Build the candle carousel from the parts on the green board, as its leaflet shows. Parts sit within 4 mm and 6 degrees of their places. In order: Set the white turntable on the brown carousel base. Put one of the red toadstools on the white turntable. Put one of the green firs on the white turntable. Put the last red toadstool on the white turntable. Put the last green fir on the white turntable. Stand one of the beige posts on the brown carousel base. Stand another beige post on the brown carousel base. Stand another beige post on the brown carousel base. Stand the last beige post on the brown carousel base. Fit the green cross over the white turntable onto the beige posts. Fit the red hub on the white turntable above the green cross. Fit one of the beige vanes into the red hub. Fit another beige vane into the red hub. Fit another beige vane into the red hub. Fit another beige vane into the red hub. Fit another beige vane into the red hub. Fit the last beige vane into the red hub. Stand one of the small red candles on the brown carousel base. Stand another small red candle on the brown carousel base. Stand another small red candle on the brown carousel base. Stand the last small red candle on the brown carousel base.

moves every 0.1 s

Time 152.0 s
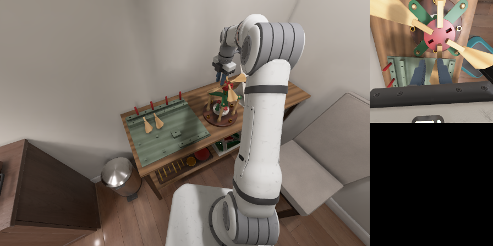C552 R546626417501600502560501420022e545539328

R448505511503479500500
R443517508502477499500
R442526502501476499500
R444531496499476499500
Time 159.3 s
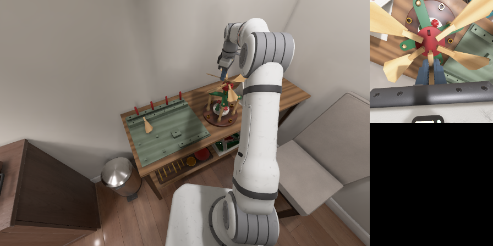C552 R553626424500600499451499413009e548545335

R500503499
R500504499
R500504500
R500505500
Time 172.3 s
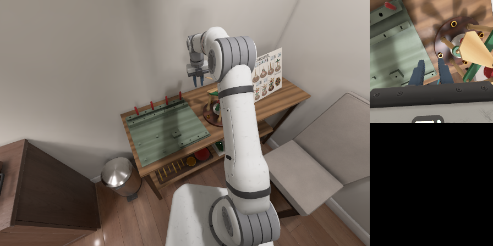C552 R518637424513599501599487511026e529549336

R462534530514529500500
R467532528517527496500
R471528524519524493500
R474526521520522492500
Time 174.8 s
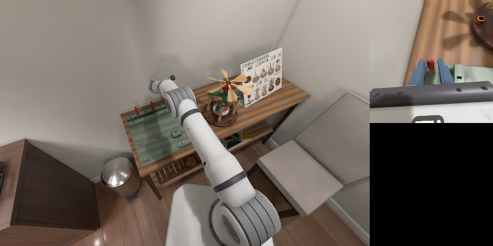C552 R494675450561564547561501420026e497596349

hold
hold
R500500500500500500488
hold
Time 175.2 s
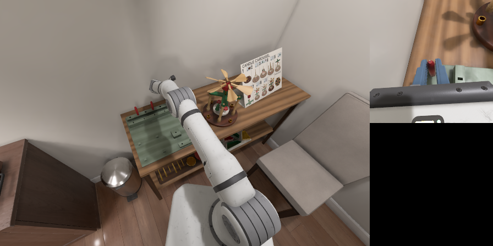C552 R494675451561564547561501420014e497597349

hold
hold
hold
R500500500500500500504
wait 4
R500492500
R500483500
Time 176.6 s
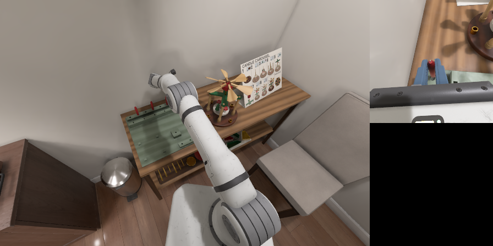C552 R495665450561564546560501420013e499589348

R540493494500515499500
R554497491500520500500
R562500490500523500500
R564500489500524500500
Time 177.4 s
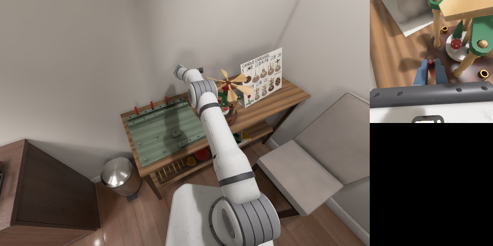C552 R541663443577564503503501400013e519594357

R527503494500510500500
R517504496500506500500
R508504498
R503505500500501500500
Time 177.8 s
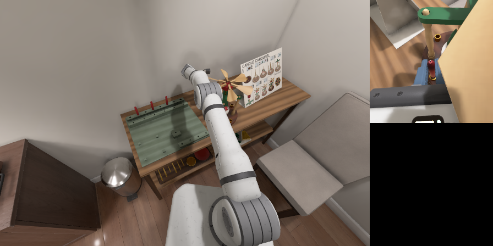C552 R550665441577564494492500400013e523598358

hold
hold
R500499500
hold
hold
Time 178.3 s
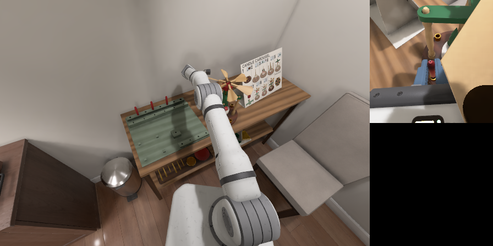C552 R550665441577564494492500400013e524598359

R500502500
R500504500
R500505500
R500505500
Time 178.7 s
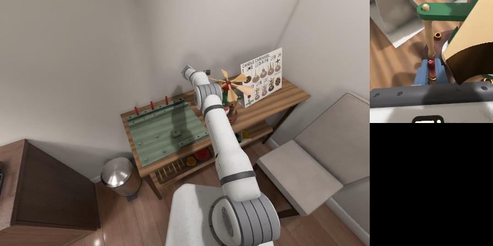C552 R550667441577564494492501400013e524599359

R499505499
R500505499
R500506500
R500505500
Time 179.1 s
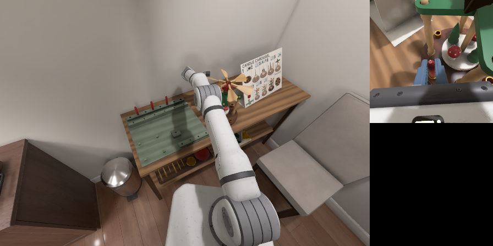C552 R550669441576564494492501400013e523601359

R500504500
R500504500
R500504499
R500504499
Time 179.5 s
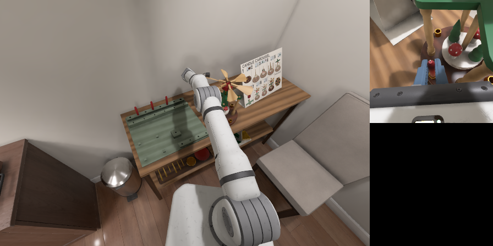C552 R550671441577564494492501400013e523602359

R500502500
hold
hold
R500501500500500500510
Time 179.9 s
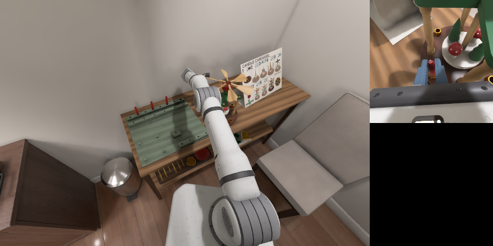C552 R550672441577564494492500400013e523603359

R500501500500500500507
hold
hold
R499498500501500500506
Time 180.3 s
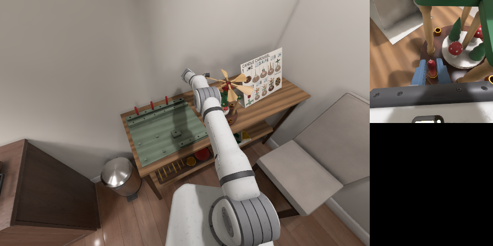C552 R550672441577564494492500400020e523603359

R494493500
R487488501500499500500
R480487504497494502500
R476488507494487505500
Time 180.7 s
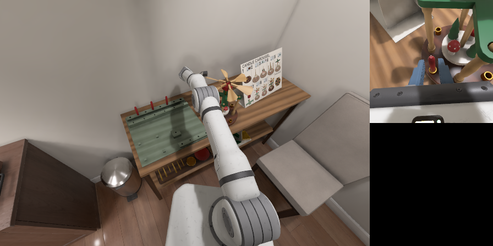C552 R545668442576565496495499400026e521602358

R474491509491478509500
R473496509489470512500
R473499508488466513500
R473501506489465512500
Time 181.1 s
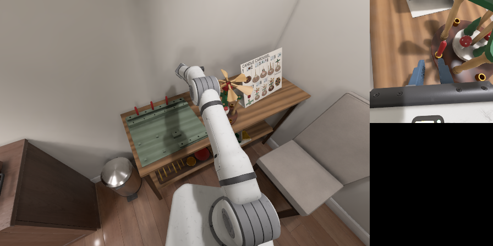C552 R535666445566574511529488405026e519587355

R472501505490464512500
R472500504490463512500
R473499504491463511500
R473500504492464509500
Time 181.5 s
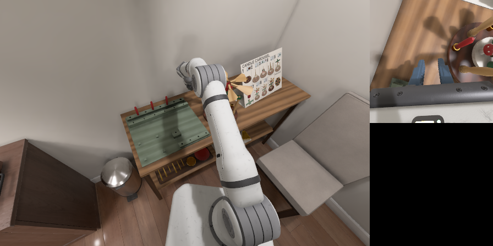C552 R522667448538588529579484441026e521574351

R474500502493465508500
R476500501493466507500
R478500500495468507500
R478501499496470506500
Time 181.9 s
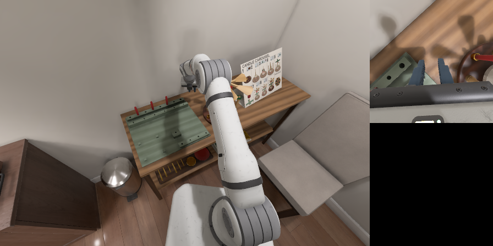C552 R512667448513594533599491487026e523569349

R478501498497470505500
R478500498497470505500
R480500497499471505500
R480500497500471506500
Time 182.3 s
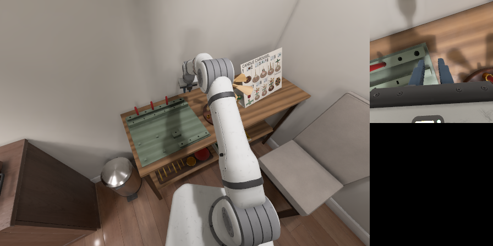C552 R503667447492595530595498530026e525569349

R480500496500470506500
R479500496501470506500
R478501494502469506500
R478501493503467507500
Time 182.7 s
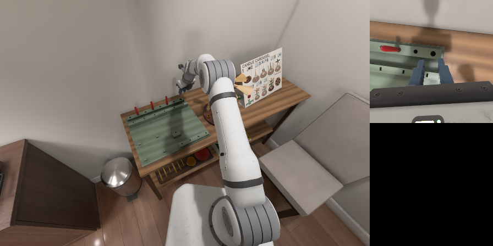C552 R494668445472593523574505568026e526571350

R477500493504465509500
R475501493505464511500
R475501491505464512500
R476501490506464512500
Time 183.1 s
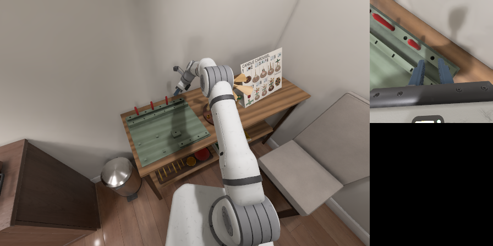C552 R483668442450586508530508595026e528579354

R479501490506469511500
R483502491505475510500
R487503492504483507500
R491504495503489505500
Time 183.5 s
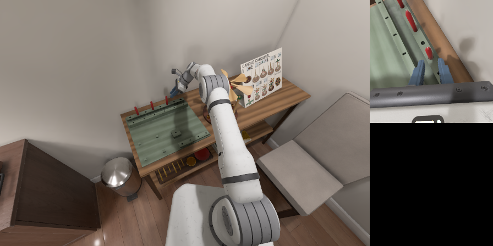C552 R476669438438578493492502600026e527589357

R493504497501494503500
R496503498
R498502499
hold
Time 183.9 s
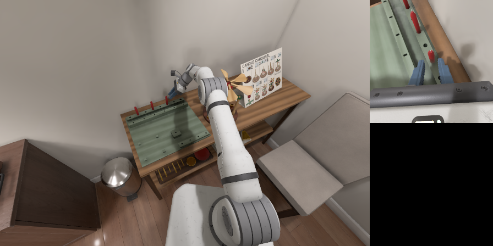C552 R474670437436576490486501599026e527591358

hold
R496505500
R492510499
R488514498
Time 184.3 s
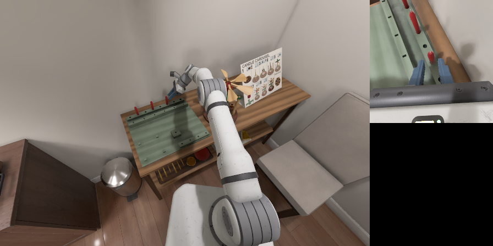C552 R472672437436577490486501599026e526593358

R487515498
R489513498
R492509499500500500494
R495505499
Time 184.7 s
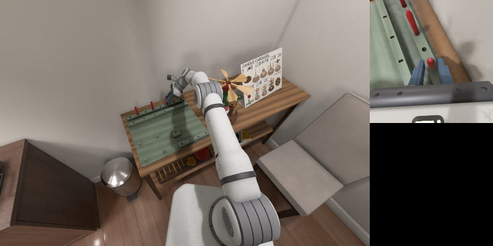C552 R468678437436577490486501599026e523597358

R497503499
R499501500
hold
hold
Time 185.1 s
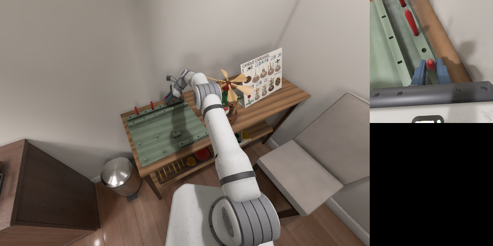C552 R467679436436577490486501599020e523598358

R500499500501500500488
hold
R500500500500500500500
R500500500
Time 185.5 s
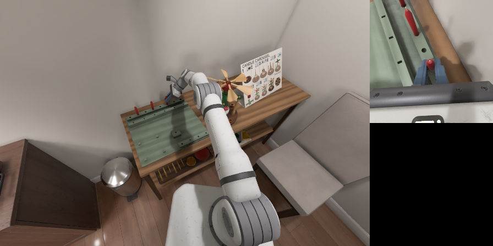C552 R467678437436577491486501599013e523598358

hold
R500499499500500500504
hold
R500500500
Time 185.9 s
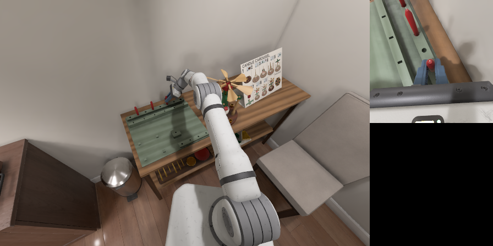C552 R467678436436577491486501599013e523598358

hold
hold
hold
R500491500
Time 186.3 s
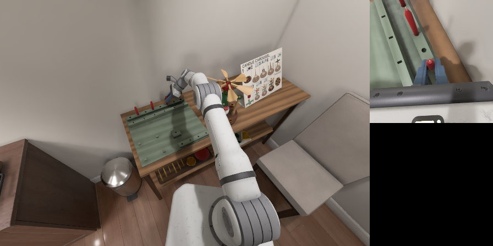C552 R467679436436577490486501599013e523598358

R500481500
R501473500
R503471502501500501500
R512468511503503502500
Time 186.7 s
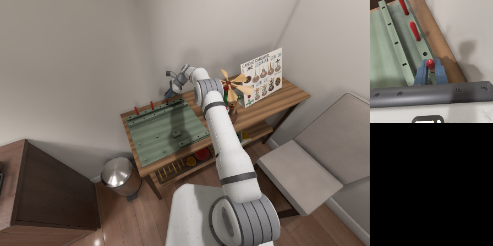C552 R467669437436576491487500599013e523591357

R522466520505506504500
R532464528506509505500
R540464533506511504500
R544465533505512502500
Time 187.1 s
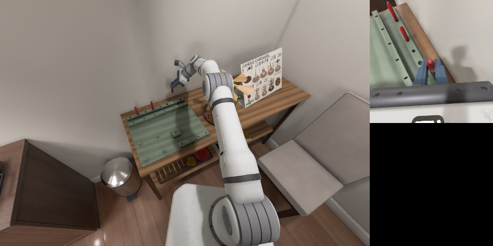C552 R480654448432573505499492600013e532585357

R546466532503513501500
R549467529501515499500
R551468526499517498500
R553467522498519498500
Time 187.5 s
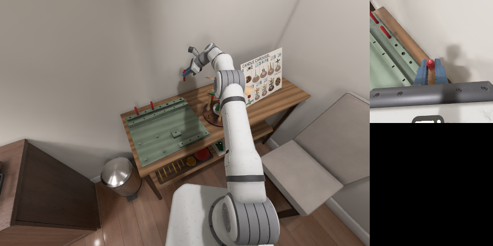C552 R500640460435573520520490598013e541583356

R554466518497521498500
R555467513497522499500
R557469508496522500500
R560473502496522500500
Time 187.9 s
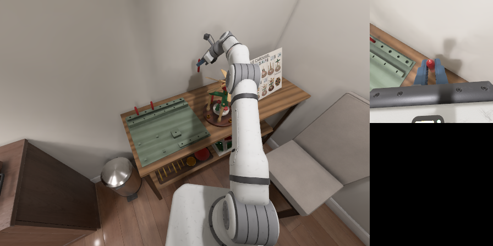C552 R524627467445575536549494587013e550574353

R562479498496521501500
R562486493496519501500
R563495490496516501500
R563503487496513502500
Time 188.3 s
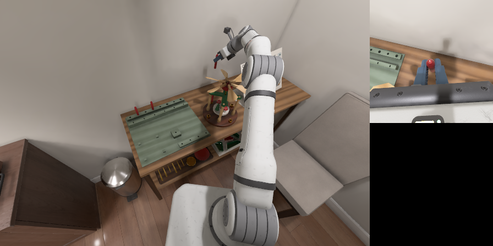C552 R550621464455577545571500570013e560565347

R562508484496511502500
R560514482495508502500
R558518480495505502500
R555523478496503502500
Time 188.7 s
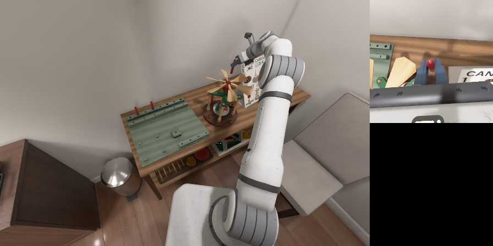C552 R576626457458579546579507561013e571564344

R551526476496500502500
R543531474497495501500
R536536473497491501500
R521540473499485501500
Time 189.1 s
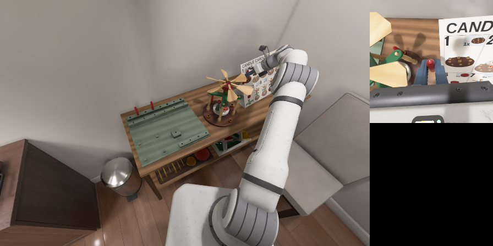C552 R594639447454580540576512565013e583570342

R505541475501479500500
R486544477503472499500
R473544480505467499500
R468539483506469500500
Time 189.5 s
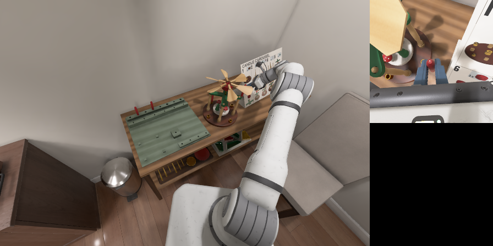C552 R591657437442578523546508589013e586580345

R469531487506474501500
R477521492505482501500
R485514495503488500500
R493508497502494500500
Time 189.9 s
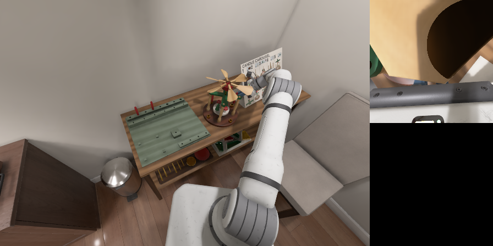C552 R581667433437577510518502598013e583587349

R496505499
R499502500500499500500
hold
R500499500500500500500
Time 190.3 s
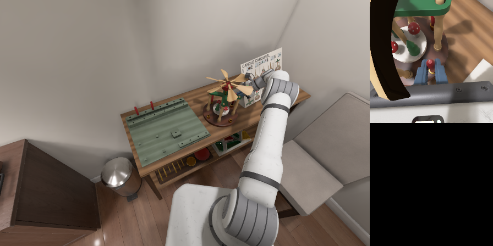C552 R580669433436577509516501599013e583588349

hold
R500500499
R500502500
R500503500500500499500
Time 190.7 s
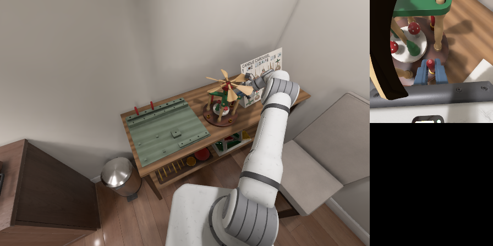C552 R580669433436576510516501599013e583588349

R500504500
R500503500
R500504500
R500504500
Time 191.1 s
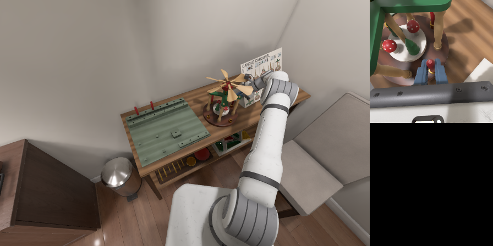C552 R580671433437577509516501599013e583588350

R500504500
R501504500
R501504500
R501505500
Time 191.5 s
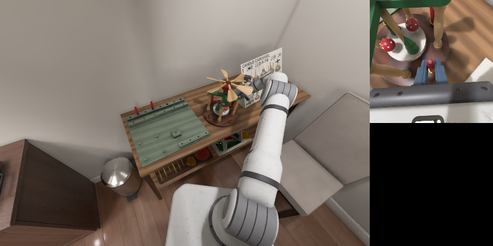C552 R580672433437577509516501599013e583590350

R501505500
R501505500
R500504500
R501504500
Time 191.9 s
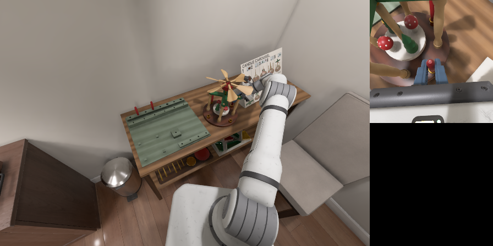C552 R580675433437577509516501599013e583591350

R501503500
hold
hold
R500500500500500500500
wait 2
